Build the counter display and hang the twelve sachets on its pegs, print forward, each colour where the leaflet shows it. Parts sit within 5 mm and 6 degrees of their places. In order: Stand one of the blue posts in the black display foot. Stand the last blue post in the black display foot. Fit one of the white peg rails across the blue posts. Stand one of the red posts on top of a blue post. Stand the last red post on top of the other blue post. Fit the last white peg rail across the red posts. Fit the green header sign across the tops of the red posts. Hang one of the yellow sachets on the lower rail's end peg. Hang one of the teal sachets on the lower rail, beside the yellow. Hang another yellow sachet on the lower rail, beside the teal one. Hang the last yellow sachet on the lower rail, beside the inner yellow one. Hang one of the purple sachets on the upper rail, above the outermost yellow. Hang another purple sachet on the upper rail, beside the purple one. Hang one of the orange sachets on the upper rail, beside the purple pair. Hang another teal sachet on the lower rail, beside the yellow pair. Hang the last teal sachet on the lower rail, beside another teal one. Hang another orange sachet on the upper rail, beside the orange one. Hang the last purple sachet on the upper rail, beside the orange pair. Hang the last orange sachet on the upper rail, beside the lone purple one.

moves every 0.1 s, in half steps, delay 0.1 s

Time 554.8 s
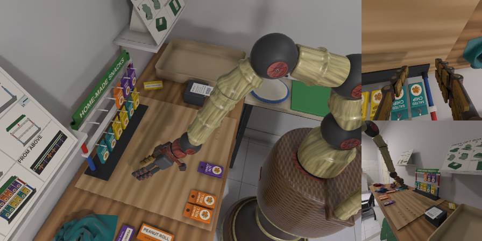C550 R472739387437578503477485404059e563591384

R637502450490502448500
R637504452492502448500
R637506450494500448500
R635506450498500448500
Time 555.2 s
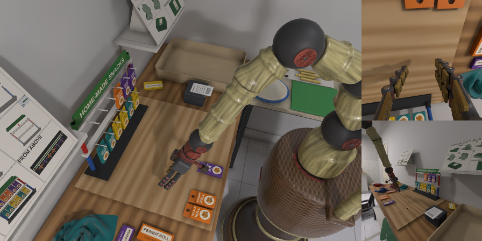C550 R499740377467594499471489405059e571582380

R631508450501500452500
R619506457501500456500
R599506465499498462500
R579504474497498468500
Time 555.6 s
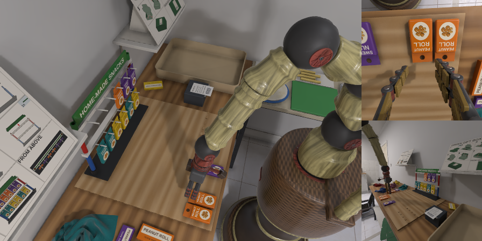C550 R522742369496600500470499405059e573579374

R559504480495498476500
R540502487496498484500
R522500493
R510498498498500496500
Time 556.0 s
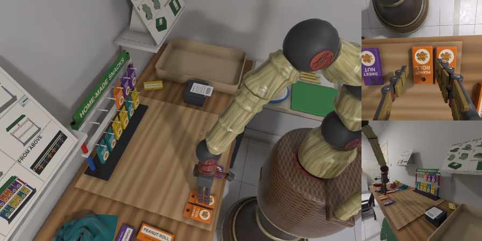C550 R531743366507600498471500404059e572579373

hold
hold
R504510508e496516502
R508522512
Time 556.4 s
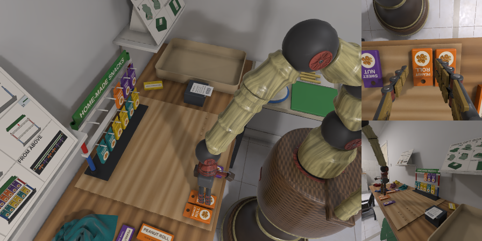C550 R531743366508600498471500404059e572580374

R515532518
R513530518
R511530518
R508526514
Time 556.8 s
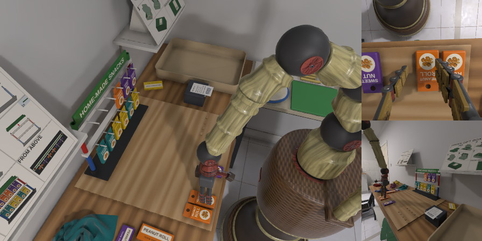C550 R533749368509600497471500404059e570584375

R506516508
R506508506
R506502508
R506500514
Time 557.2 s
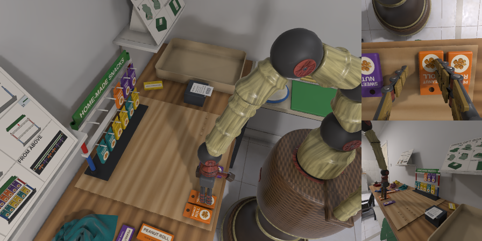C550 R534753370508600497471500404059e568586376

R509500518
R509498520
R506496514
R502490504
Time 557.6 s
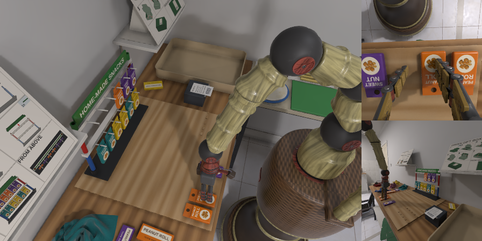C550 R535753373508600497471500404059e568586378

R496480488
R491470476
R489470474
R491476478
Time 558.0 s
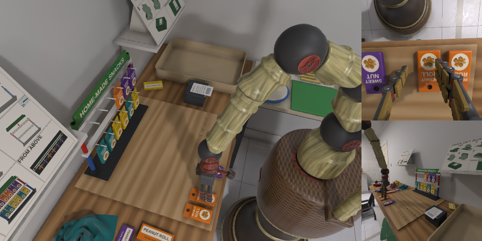C550 R533748370508600498471500404059e570583376

R494484486
hold
hold
hold
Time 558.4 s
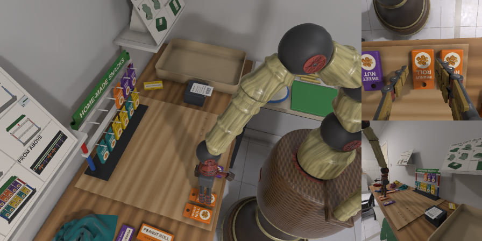C550 R532747368509600498471500404059e571583375

R504508500
R504518498
R504532498
R504538498
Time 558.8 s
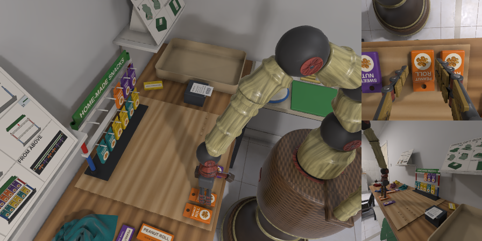C550 R532750367509600498471500404059e568585374

R506532500
R506520500
R502506500
hold
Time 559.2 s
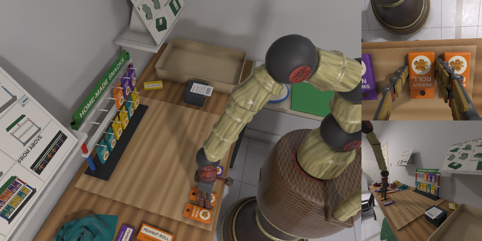C550 R533756367509600498471500404059e565589373

hold
hold
R502496502500500500486
hold
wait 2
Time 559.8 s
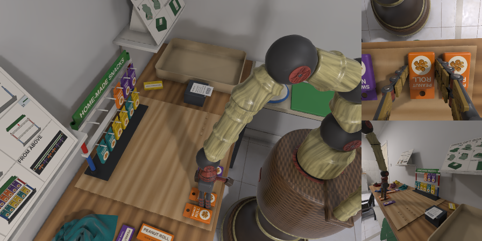C550 R533756367509600498471500404056e565589373

hold
hold
hold
hold
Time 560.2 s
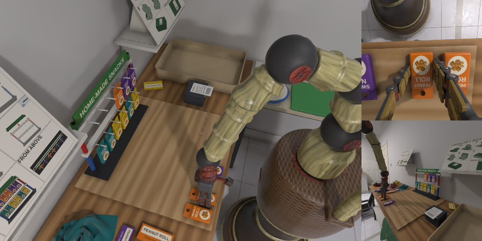C550 R533756367509600498471500404046e565589373

hold
R502488500
R500474502
R492452508500500506500
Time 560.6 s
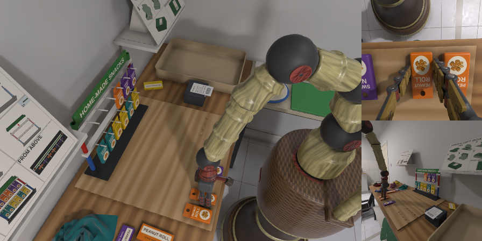C550 R533754367509600498471500404046e567587374

R481440519500502512500
R457442537503506522500
R432452556503508532500
R408462571503508544500
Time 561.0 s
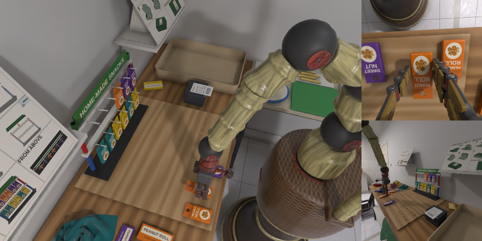C550 R527744372498600498468498405046e573581376

R394466581503508550500
R390464583506508554500
R390456585508506554500e501506534
R395448587512504556500e495508532
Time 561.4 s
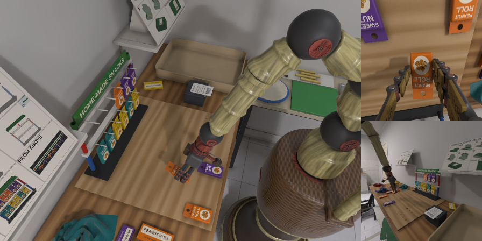C550 R503737388461592502466488407046e578579385

R397442593514504556500
R401436589516504556500
R402428585518502556500
R406422581520504553500
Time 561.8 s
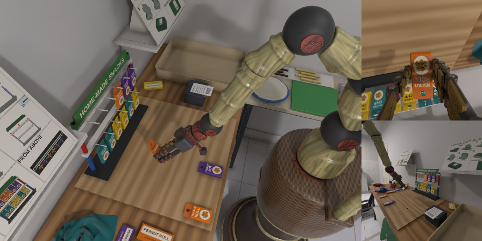C550 R482725406430571511470484406046e577582391

R410416579522504553500
R412412577526506551500
R416412574525506549500
R422422568525508545500
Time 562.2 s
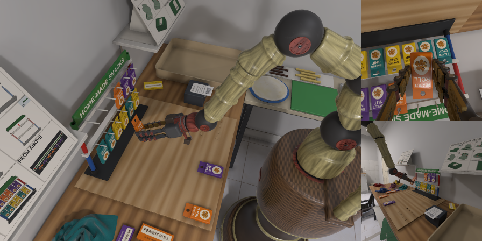C550 R464708421411541522471489405046e573587395

R430434560521508541500
R439454546519506535500
R449470534515504528500
R465486519511502520500
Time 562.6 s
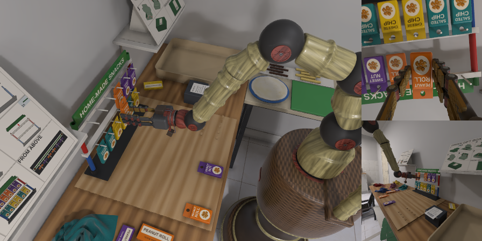C550 R450699430406516529470494405046e566596398

R478492511506502514500
R492496504
hold
R502496502
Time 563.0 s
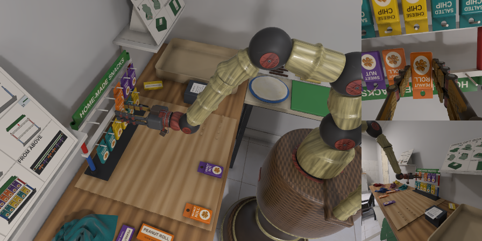C550 R447698432405509530469495405046e563599399

hold
hold
R494498504
R486500506502500502500
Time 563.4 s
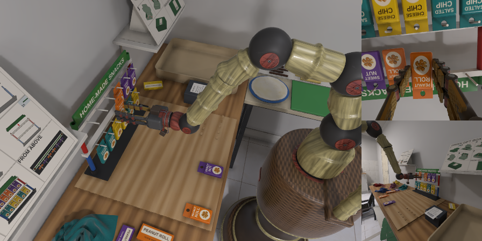C550 R447698432405509530469495405046e563599399

R474502511
R466506513
R466504513
R474506511
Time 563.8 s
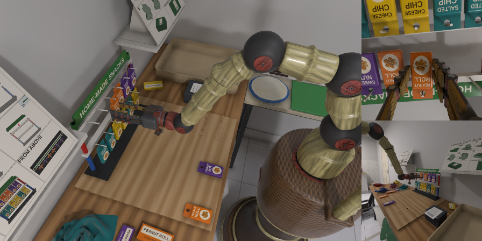C550 R440700434405508530469495405046e559604400

R484502506
R492500504
hold
R500496502
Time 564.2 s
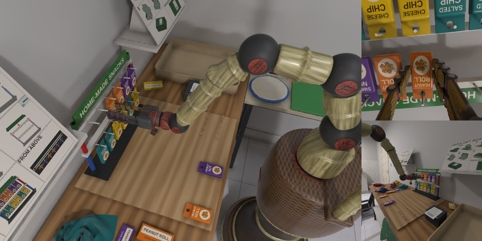C550 R437701435405508530470495405046e557605401

hold
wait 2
R504498502500500500513
hold
hold
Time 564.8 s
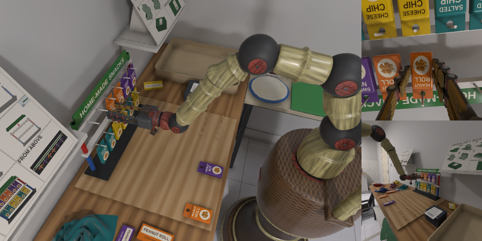C550 R437701435405508530470495405046e557605401

hold
hold
hold
R502498500498500498500
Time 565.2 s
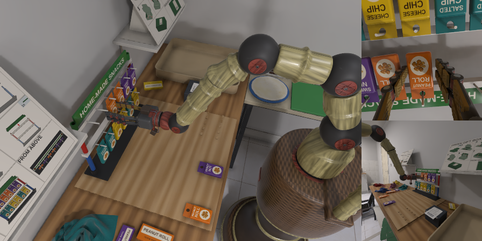C550 R437701435405508530470496405059e557605401

R504504500498500494500
R508514500496500486500
R512528500493500478500
R522528495491500472500
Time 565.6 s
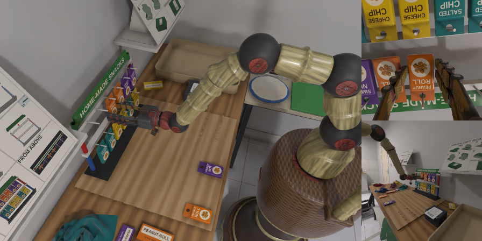C550 R437703435405513530469495405059e558604401

R536522491489500470500
R552502484489498468500
R564486482487498466500
R577490478487496462500
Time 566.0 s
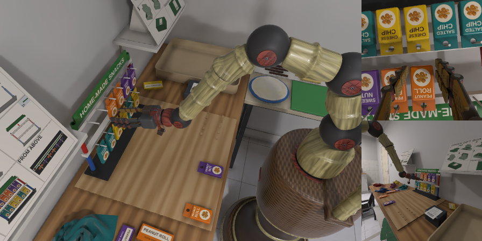C550 R445707432411536527469496405059e566592399

R589516473485496460500
R601548467485496458500
R609566463485498456500
R615572461487498456500
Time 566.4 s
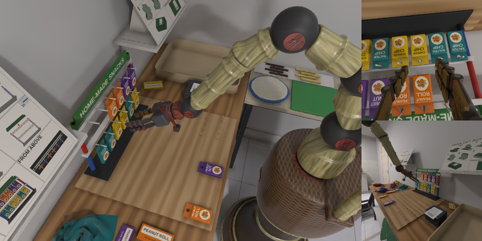C550 R463712426423561521470495405059e575583397

R621570460487498454500
R625568460487498454500
R627560458487500452500
R631556456487500452500
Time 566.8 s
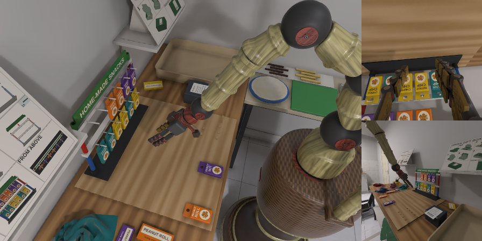C550 R487726418445583514469496405059e579579395

R631548456487500452500
R635544456489498452500
R635538456489498452500
R629532458489498454500
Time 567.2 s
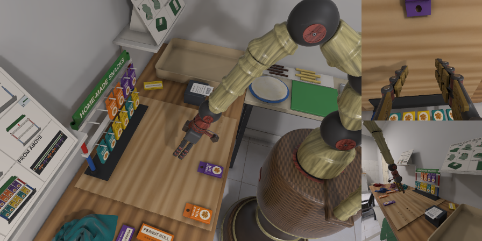C550 R513736410474596507469498405059e580577394

R617526461489498458500
R601520467491498464500
R583516474493498472500
R562510482493498480500
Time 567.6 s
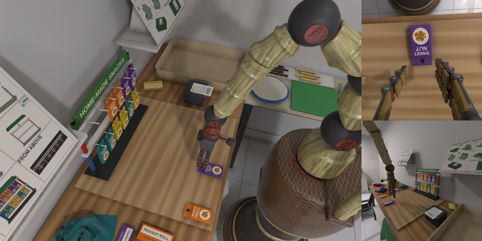C550 R535741402500600500470500405059e579577393

R542506487496498486500
R522502493498500492500
hold
hold
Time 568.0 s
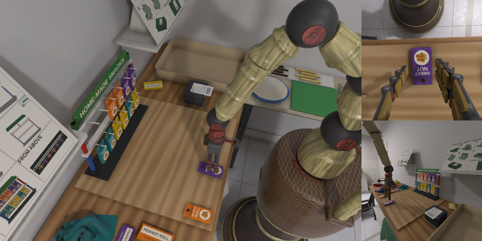C550 R542743400508600498471501404059e578578393

hold
R504506502498500500500
R506516500
R508532500
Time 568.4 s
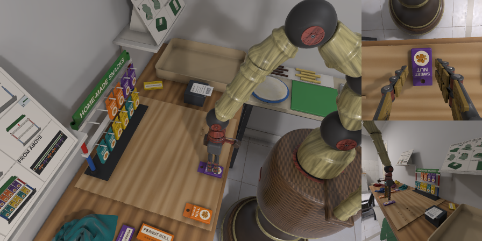C550 R542744400509600497471500404059e577579393

R506542500
R508546500
R504538500
R506526500
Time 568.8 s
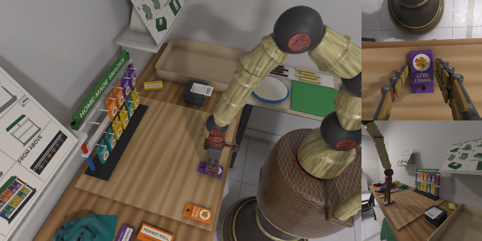C550 R543752399509600497471500404059e571585395

R504514500
hold
R502500502
hold
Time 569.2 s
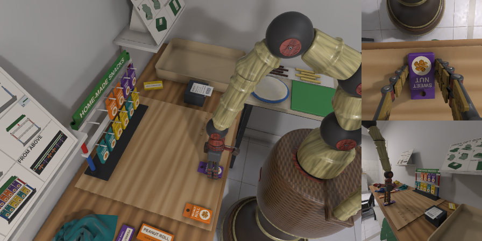C550 R544756399509600497471500404059e570587395

hold
hold
R502496500500500500486
hold
hold
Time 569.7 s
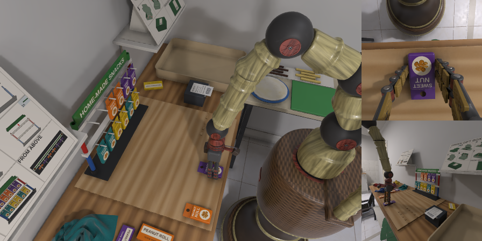C550 R544756399509600497471500404059e570587395

hold
R502498502
hold
hold
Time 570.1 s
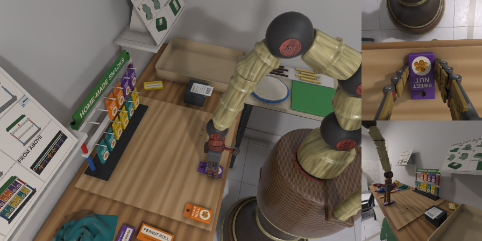C550 R544756399509600497471500404054e570587395

hold
hold
R502498500500500500497
R502492500
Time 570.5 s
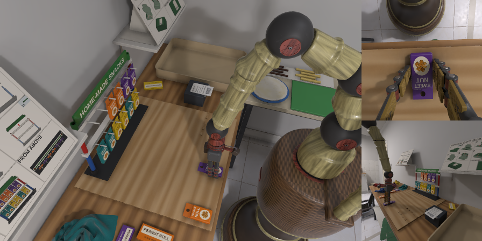C550 R544756399509600497471500404047e570587395

R502482502
R496464502500500502500
R486446504502500506500
R462440507504498516500
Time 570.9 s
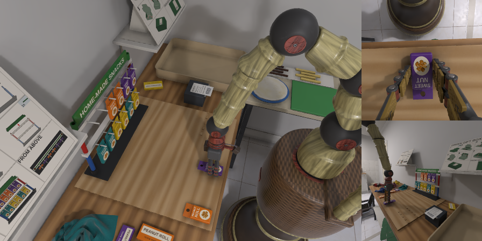C550 R542750400507600498471500404046e574582394

R432446512507498528500
R404458517509498538500
R381464522509498546500
R369464524510498552500
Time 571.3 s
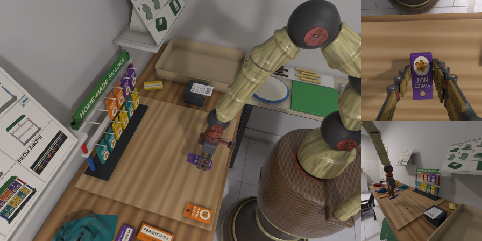C550 R524741402483599503472499404046e580578392

R367458524512498556500e492506500
R371452522512498556500e488510500
R373444522512498556500e484514500
R377438520512498556500
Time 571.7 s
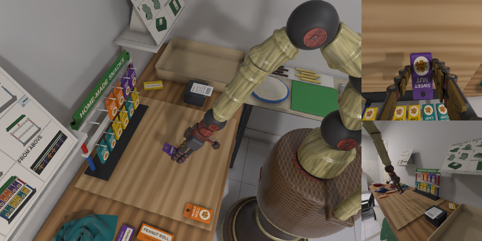C550 R498733407449586510474496403046e579579392

R379430520512498558500
R383422519512498558500
R387416519512500558500
R391412519514504556500
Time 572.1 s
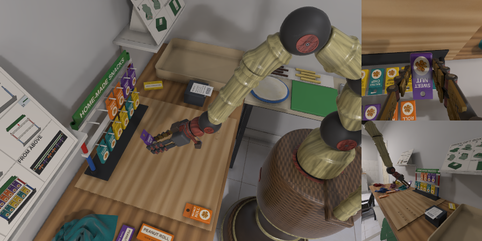C550 R476720410424563514477494403046e576582392

R396414517518508554500
R404420517517512550500
R414430517515512546500
R426448516511510538500
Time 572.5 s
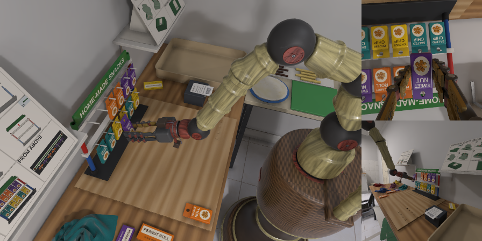C550 R453703413408528526472496404046e568591390

R440466516509506532500
R456480515505504524500
R472490513503502518500
R486494508
